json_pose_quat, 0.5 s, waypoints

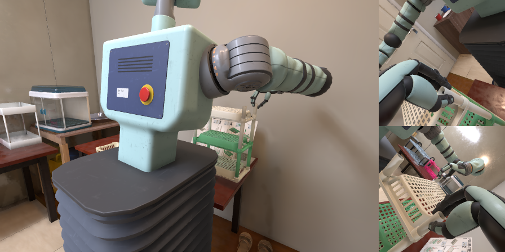R 552 -126 1001, -18 36 -91, -37 84 40, 10, tips 14 26 104, 21 49 105, 6 48 105. L 408 123 1008, -7 -9 -99, 37 92 -11, 8, tips 13 -28 104, 20 -48 105, 4 -50 105. Base. Camera -348 -395 1109, 78 58 -24, 60 -80 2
{"right": {"position": [0.552, -0.126, 1.001], "rotation": [0.053, 0.203, -0.957, -0.200], "gripper": 0.010, "thumb": [0.014, 0.026, 0.104], "index": [0.021, 0.049, 0.105], "middle": [0.006, 0.048, 0.105]}, "left": {"position": [0.408, 0.123, 1.008], "rotation": [0.025, -0.188, -0.981, 0.049], "gripper": 0.008, "thumb": [0.013, -0.028, 0.104], "index": [0.020, -0.048, 0.105], "middle": [0.004, -0.050, 0.105]}, "base": [0.000, 0.000, 0.000]}

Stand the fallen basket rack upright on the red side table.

{"right": {"position": [0.551, -0.126, 1.002], "rotation": [0.054, 0.199, -0.958, -0.200], "gripper": 0.000, "thumb": [0.016, 0.047, 0.096], "index": [0.017, 0.035, 0.098], "middle": [0.004, 0.039, 0.101]}, "left": {"rotation": [0.023, -0.190, -0.980, 0.051], "gripper": 0.000, "thumb": [0.015, -0.051, 0.095], "index": [0.019, -0.038, 0.101], "middle": [0.004, -0.037, 0.099]}, "base": [0.000, 0.018, 0.010]}
